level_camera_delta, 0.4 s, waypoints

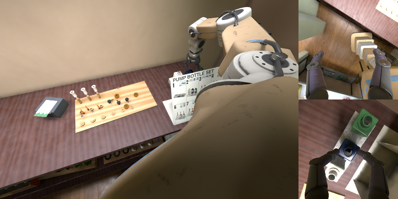R 297 532 653, 19 97 18, 68 0 -73, 45, tips 0 -31 146, 0 31 147. L -462 188 -80, 0 100 0, 67 0 75, 126, tips 0 75 146, 0 -74 147. Base. Head -48 53. Camera 1468, 0 80 59, 100 0 0

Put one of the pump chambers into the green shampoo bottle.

R447456488499499499501t500500500i500500500 L500500499500500500500 B500500500
